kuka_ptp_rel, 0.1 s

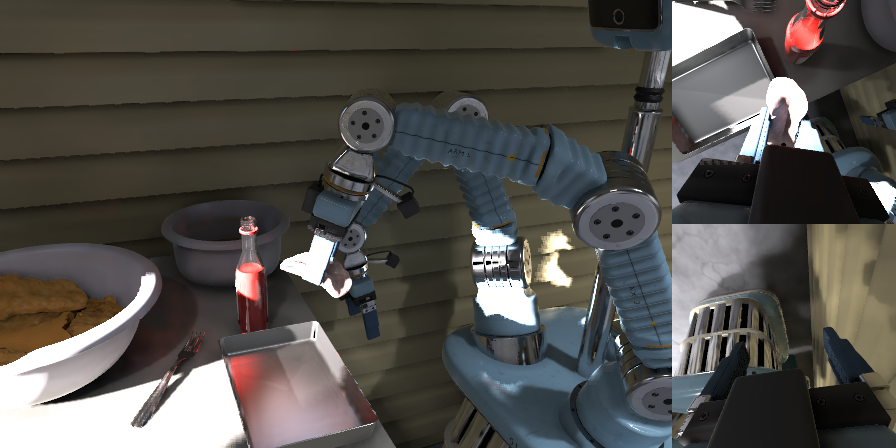R joints -43 20 -55 126 -6 50 -5, 360 -268 565, -21 1 -98, 0 -100 -1, 94. L joints -31 30 0 60 -16 83 -6, 563 28 865, 24 -16 -96, -58 -82 -1, 34. Torso joints 251. Camera 784 690 1206, -32 -87 -37, -94 34 1

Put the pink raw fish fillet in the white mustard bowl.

L: PTP_REL {A1 -1.84, A2 -0.20, A3 0.59, A4 0.65, A5 -0.41, A6 -2.94, A7 1.92}
L: GRIP(33.1)
